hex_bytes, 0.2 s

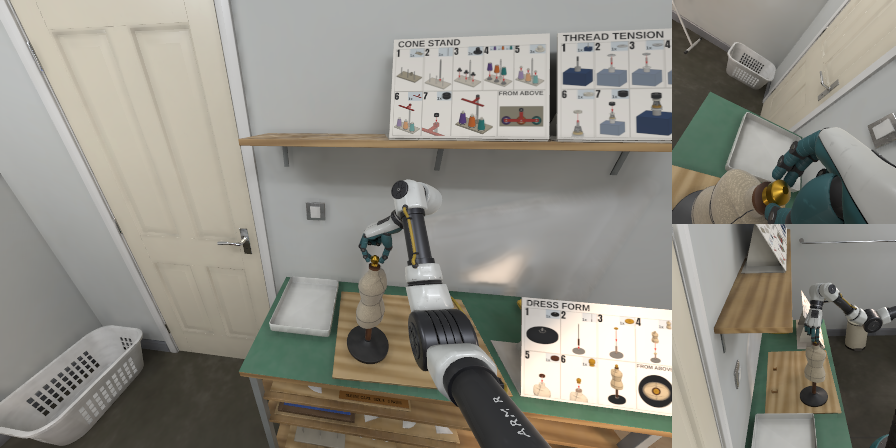R 116 390 559, 0 100 0, -93 0 37, 23, tips 15 27 125, 24 66 125, 6 66 125, -10 40 66, -21 39 59. Base. Camera 789, 0 44 90, 100 0 0

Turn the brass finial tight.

8008058057F77FF895CBA8008008008008008008007F4800800800800800800800800800800
